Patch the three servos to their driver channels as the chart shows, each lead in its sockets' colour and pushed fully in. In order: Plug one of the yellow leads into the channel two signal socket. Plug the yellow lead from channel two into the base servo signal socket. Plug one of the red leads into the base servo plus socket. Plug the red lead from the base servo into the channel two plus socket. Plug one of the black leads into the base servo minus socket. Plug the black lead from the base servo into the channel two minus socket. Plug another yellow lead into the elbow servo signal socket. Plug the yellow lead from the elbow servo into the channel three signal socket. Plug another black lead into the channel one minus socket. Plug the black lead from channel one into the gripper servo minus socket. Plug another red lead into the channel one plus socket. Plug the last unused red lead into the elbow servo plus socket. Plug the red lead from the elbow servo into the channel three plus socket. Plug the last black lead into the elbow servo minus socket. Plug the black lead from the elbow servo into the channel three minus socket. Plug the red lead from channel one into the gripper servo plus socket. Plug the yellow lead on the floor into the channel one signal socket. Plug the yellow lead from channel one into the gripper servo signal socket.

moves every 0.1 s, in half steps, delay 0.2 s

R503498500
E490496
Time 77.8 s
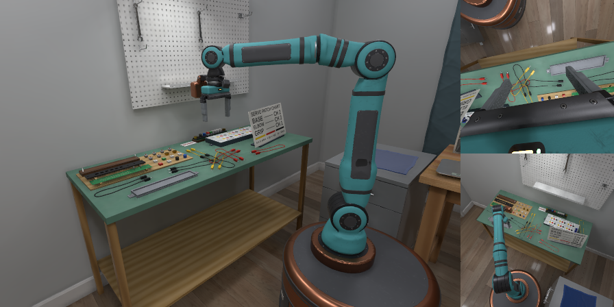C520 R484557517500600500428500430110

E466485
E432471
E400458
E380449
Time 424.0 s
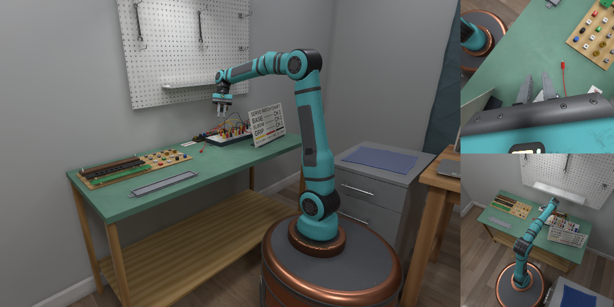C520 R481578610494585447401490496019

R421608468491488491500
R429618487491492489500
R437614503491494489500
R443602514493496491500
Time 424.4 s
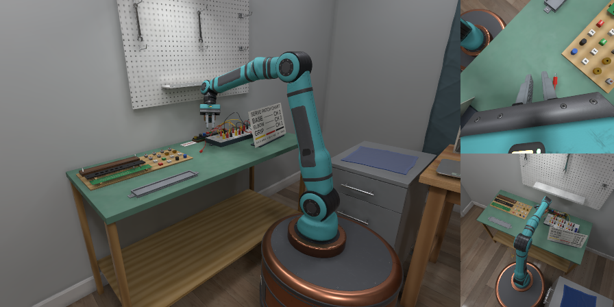C520 R467593601503583444401495487019

R453582517495498493500
R463564516495500495500
R478540512496500497500
R489522506
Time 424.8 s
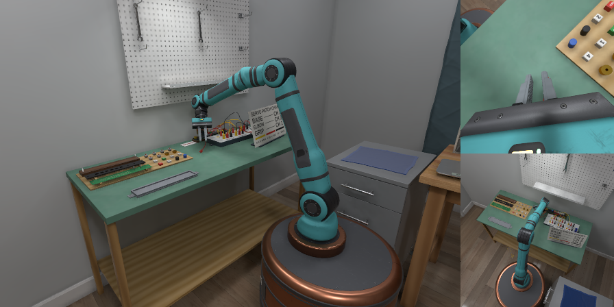C520 R458609603509580441401500484019

R495510503
hold
hold
hold
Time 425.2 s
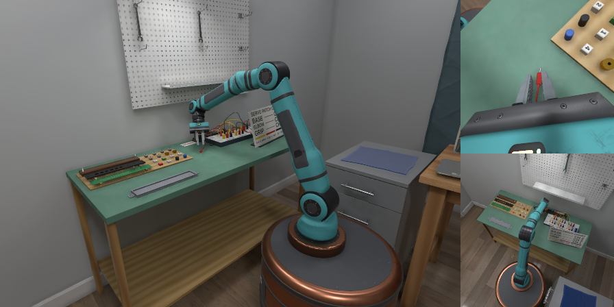C520 R455614604510579440401500484019

hold
hold
hold
hold
R504498501
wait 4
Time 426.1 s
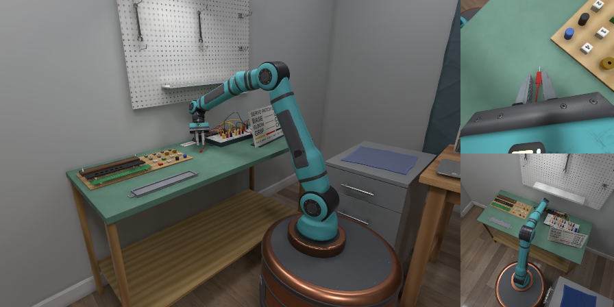C520 R455614605510579440401500484019

R502514498502502500508
R502532498502504500500
R502540498
R502538498
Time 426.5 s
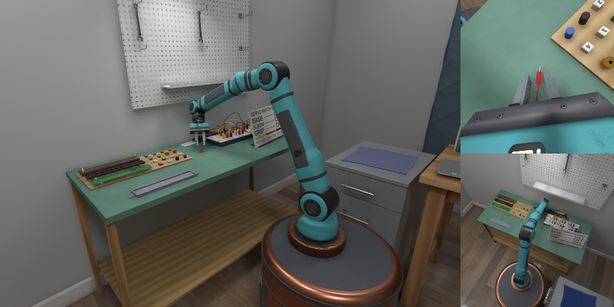C520 R456616605509579440401500485027

R502524498
hold
hold
hold
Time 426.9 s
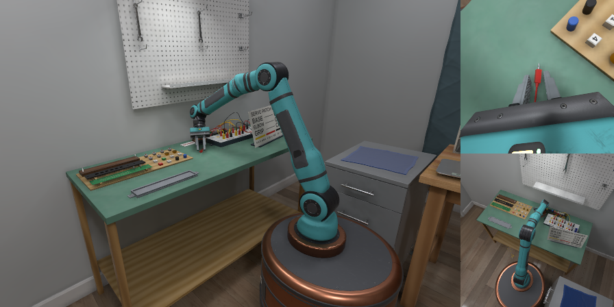C520 R456621604509580440401500486027

hold
R502498498500500500473
hold
hold
hold
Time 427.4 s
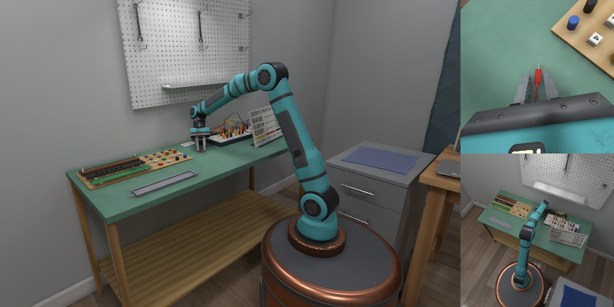C520 R456621604509580440401500486010

hold
hold
R505478505504500501504
R508460511508502501500
R515444521520506503500
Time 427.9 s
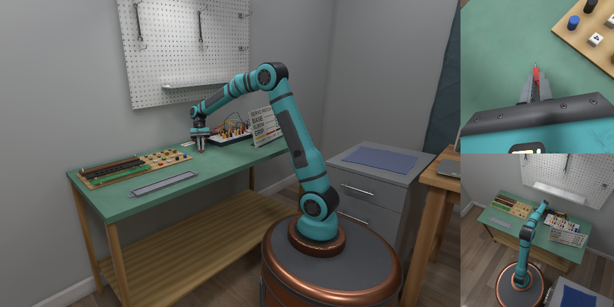C520 R456621604509580440401500486010

R520440529530512504500
R527436538540516504500
R531432546544518503500
R535428554546520502500
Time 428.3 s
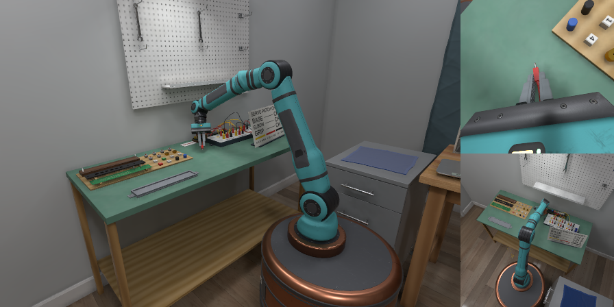C520 R458613608505586449401500490010

R540424559546522501500
R547420568546524498500
R553416578546526496500
R565416590542530495500
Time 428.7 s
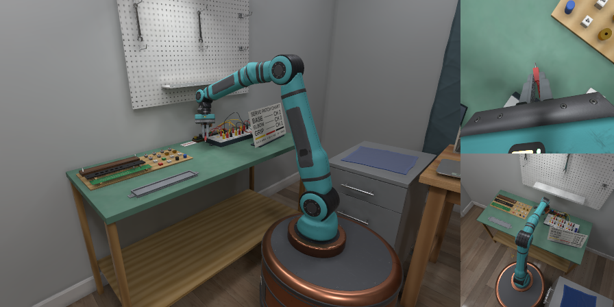C520 R463602617500596471400500501010

R573418601538532495500
R580424608532534495500
R585432614527534494500
R590444616525534493500
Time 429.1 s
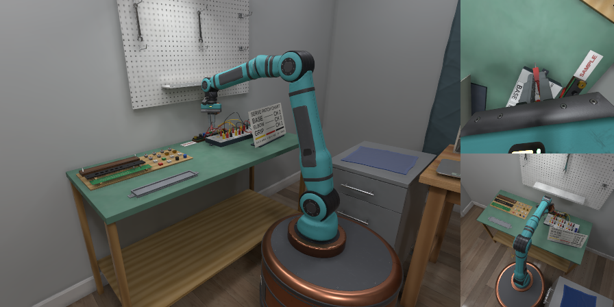C520 R473589631499600493402500518010

R595452618525532492500
R598462618526532488500
R599466620529532485500
R598472617532532483500
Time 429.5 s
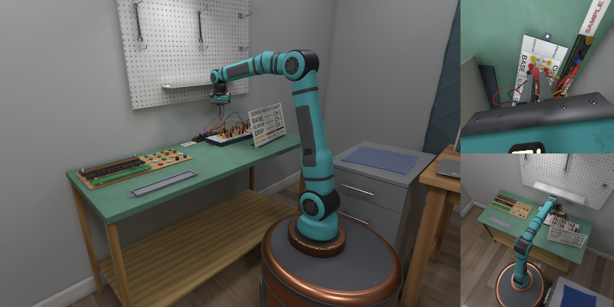C520 R487581649502600506407500536010

R596476616536530479500
R593480607540528477500
R591486600540524474500
R589496588541522471500
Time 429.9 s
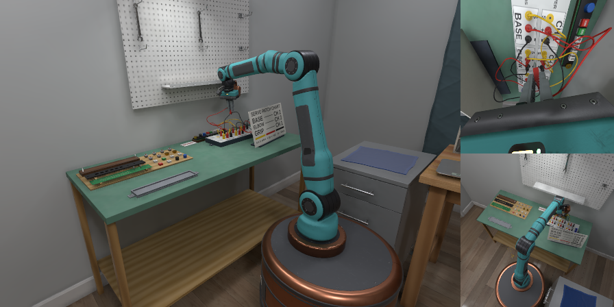C520 R503576668514597521414501551010

R589508577540520470500
R588526559539520469500
R587546539538518468500
R582574514534514472500
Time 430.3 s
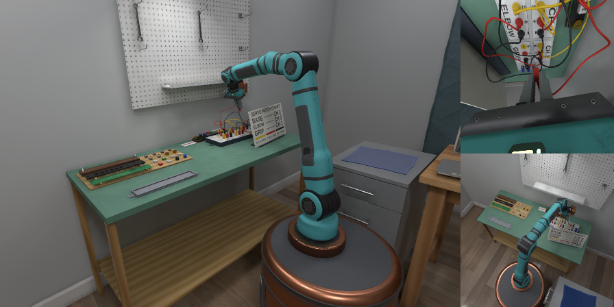C520 R517576682531587538421501562010

R574596496527510476500
R554608488516506485500
R536608488509504492500
R517594492
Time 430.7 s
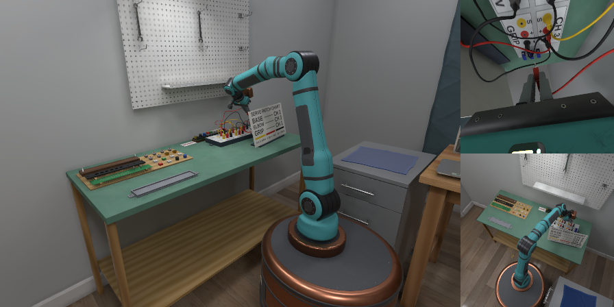C520 R530588686547573550427501568010

R509576494
R501550496
R500528497
R500512497
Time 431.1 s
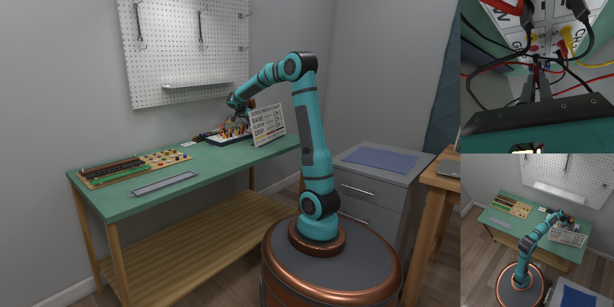C520 R533603685549571551428501569010

hold
hold
hold
hold
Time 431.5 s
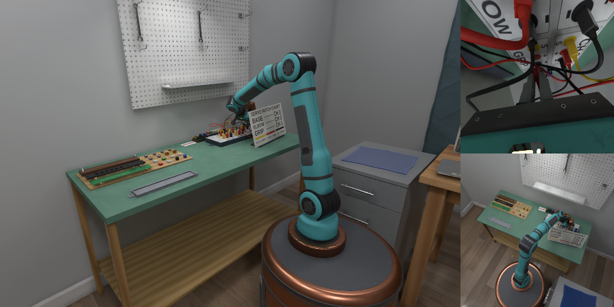C520 R533606684549571551427501569010

hold
hold
R500496497
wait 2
R497498497500500500490
R493500496499500501500
R489502497497500503500
R489504497
R493508499
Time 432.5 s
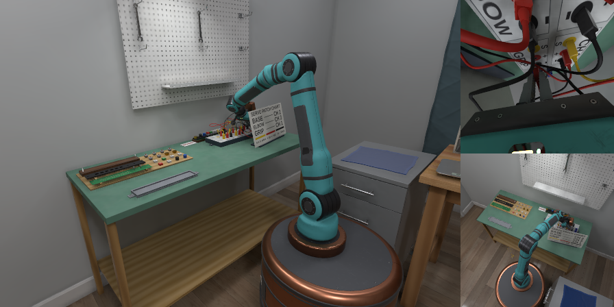C520 R532606684549571550428501569010

R497512497
R500514497
R500514497
R500514497
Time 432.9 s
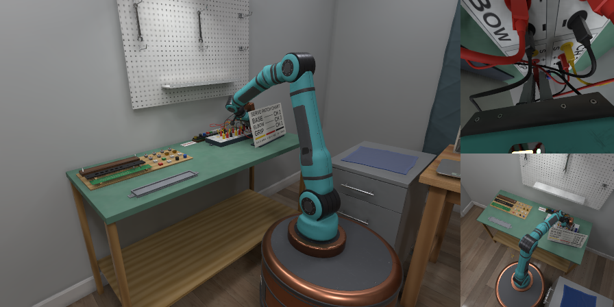C520 R531608684548572550427501569010

R500516497
R500518497
R500516497
R501520499
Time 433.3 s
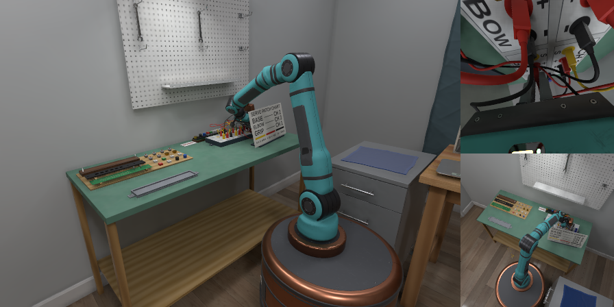C520 R531610684548572550428500569010

R501524499
R501526499
R501498499500500500500
hold
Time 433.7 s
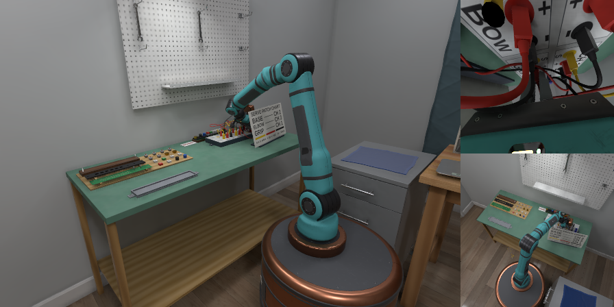C520 R531611684548572550428500569010

hold
hold
hold
hold
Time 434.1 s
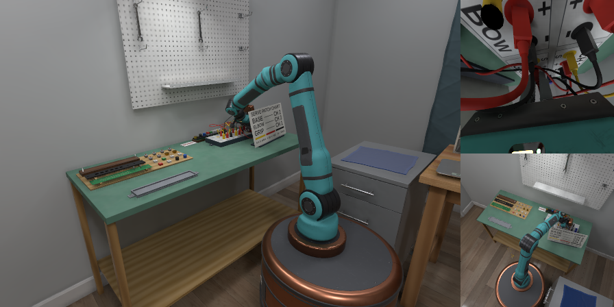C520 R531611684548572550428500569010

R500498497499500501510
R500498497499500501509
hold
hold
hold
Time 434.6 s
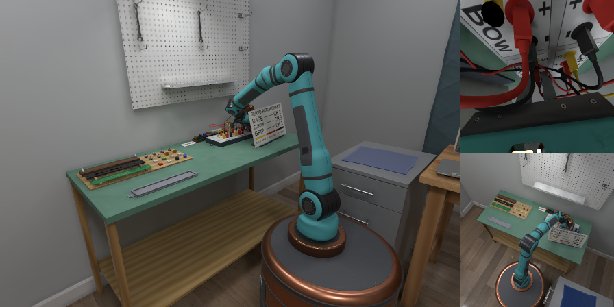C520 R531611684548573550428500569019

hold
R493482490
R483462480
R473434470
R468410462
R468388456497502503500
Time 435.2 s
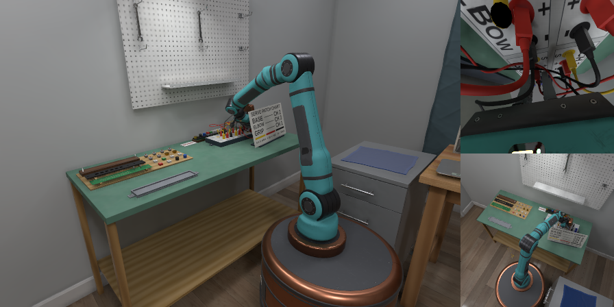C520 R529608683548573550428500569019

R468378450494504506500
R461386435490506513500
R453402417487508516500
R444422397483510520500
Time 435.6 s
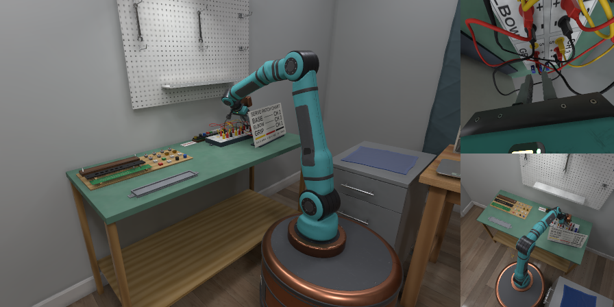C520 R524591676547574548428500570019

R435438383482510522500
R431454375481512523500
R429466370480512525500
R430476368480512525500
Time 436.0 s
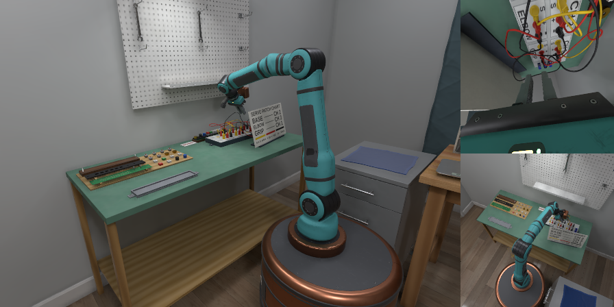C520 R515579660541582539432499573019

R428482365479512527500
R428490365479514529500
R427496364477514528500
R428502364477514530500
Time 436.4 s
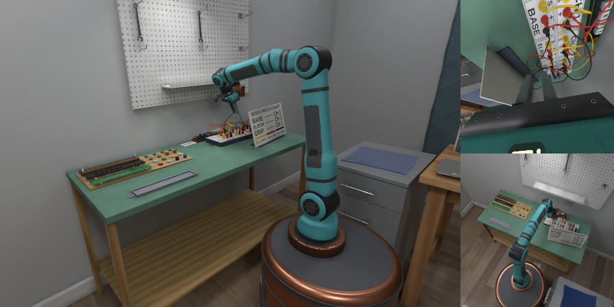C520 R504575639531591528437497578019

R428506362476514529500
R428510363476514530500
R427510365475514529500
R432512374478512526500
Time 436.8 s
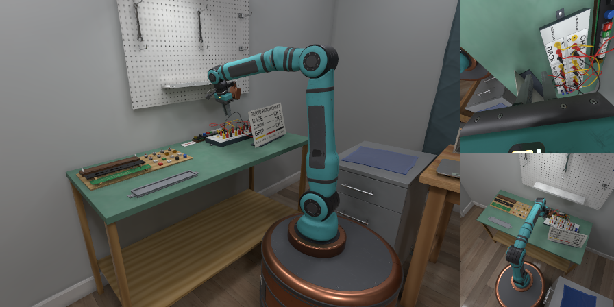C520 R492576618518597515444497583019

R442510386481512523500
R454508406484508518500
R464506428490506513500
R476504454
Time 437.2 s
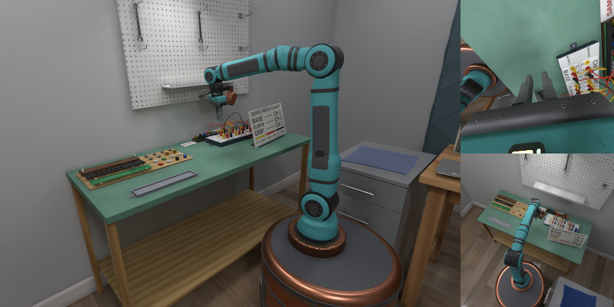C520 R481577598505600504450499586019

R486502472
hold
hold
hold
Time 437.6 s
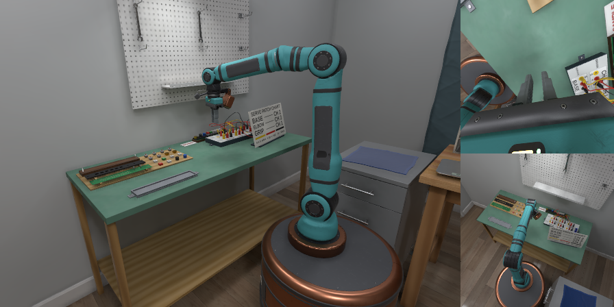C520 R477578591501600501451500587019

R501498498
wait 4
R502498501
hold
hold
R503498499 B498500500
B492502500
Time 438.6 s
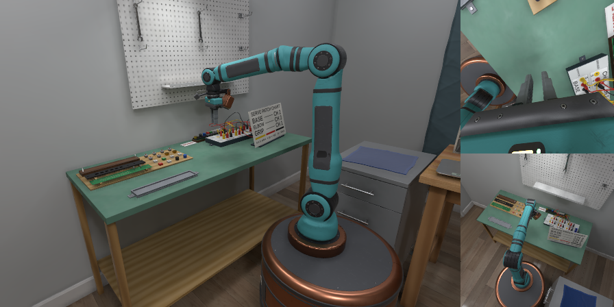C520 R477578590501600500451500587019

B484504500
B475506500
B466507500
B458509499
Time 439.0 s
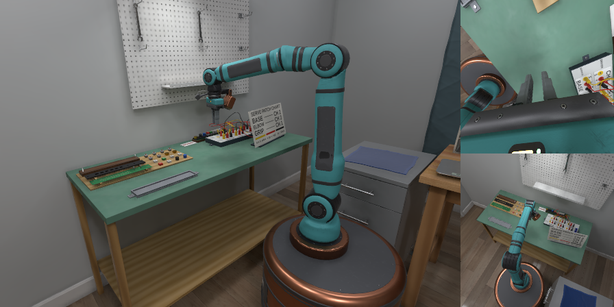C520 R480578585501600500451500587019

B452511499
B446512499
B440513500
B436514500
